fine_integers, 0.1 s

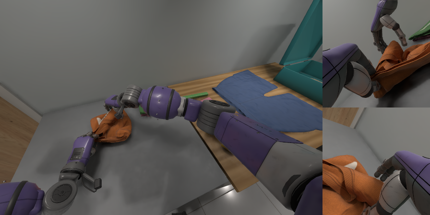R 580 149 850, 16 18 -97, 64 73 24, 69, tips 15 5 125, 21 89 125, 4 89 125, -13 89 122. L 453 229 820, 66 3 -75, -75 11 -65, 0, tips 12 -44 122, 18 -57 126, 3 -57 126, -13 -50 122. Base. Head -11 47. Camera 174 -16 1282, 67 -14 -73, -20 -98 0
58032,14935,84972,10650,28459,3509,6912,1491,479,12451,2135,8888,12535,356,8894,12529,-1275,8932,12154,45286,22877,81967,-16925,18664,-6071,0,1157,-4425,12206,1753,-5730,12585,263,-5667,12607,-1259,-4978,12185,0,0,0,-1995,8208

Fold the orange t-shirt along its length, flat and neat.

58186,15118,83977,10601,28375,3621,6932,1494,469,12449,2132,8907,12534,359,8913,12531,-1272,8950,12154,45277,22876,81975,-16923,18665,-6077,0,1952,-6925,10910,1973,-3657,11718,500,-4583,12099,-1259,-4973,12187,14,22,4,-1970,8206
